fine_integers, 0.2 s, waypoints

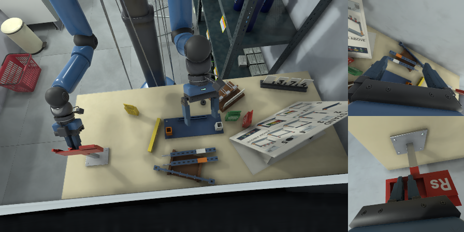R 590 -259 145, 70 1 -72, -3 100 -1, 14. L 552 260 287, 67 4 -74, 27 -94 20, 94. Base. Camera 774 186 848, -39 -3 -92, 6 100 -6
59014,-25910,14541,-396,23683,10,1445,55208,26005,28684,28078,5068,10840,9400,0,0,0

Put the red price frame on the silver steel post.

59037,-25843,14649,-316,23573,152,0,55165,26036,28659,28076,5068,10842,9400,-44,3,-6
